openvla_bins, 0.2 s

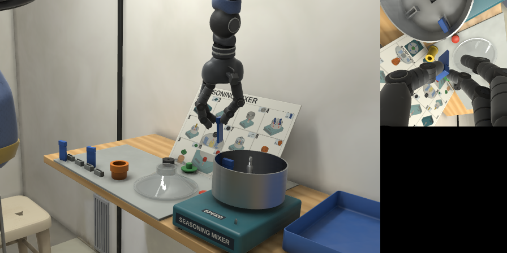R 84 -25 1156, -1 89 46, -97 10 -22, 16, tips 0 -11 176, 15 38 178, -15 15 179. Base. Camera 523, 5 -97 -25

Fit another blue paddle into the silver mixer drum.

169 129 111 130 157 135 2 128 128 128 128 128 128 128 128 128 128 128 128
